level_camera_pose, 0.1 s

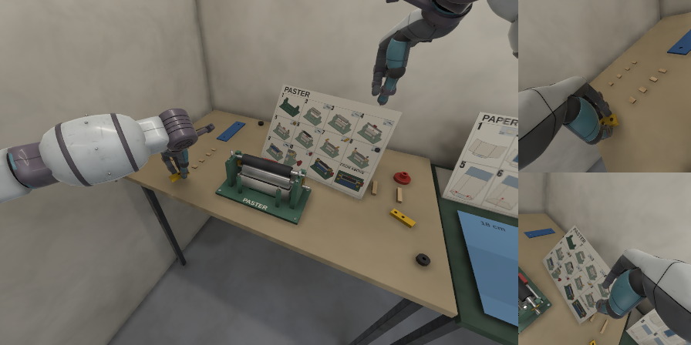R 287 190 508, 0 100 -1, 14 1 99, 15, tips 21 33 153, 23 83 155, 9 54 93. L -280 497 578, 0 100 2, 75 1 -66, 18, tips 21 -37 153, 34 -74 155, 8 -78 154. Base. Head 8 41. Camera 1356, 0 66 75, 100 0 0
R572547377500600499514501599015t500500500i500500500m500500500 L430624394500600502575501434018t500500500i500500500m500500500 B500500500 E500500

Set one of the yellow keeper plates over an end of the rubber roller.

R572547377500600500514501599015i500499499 L431610394500600501574501433003t503474491i498513495m500512495
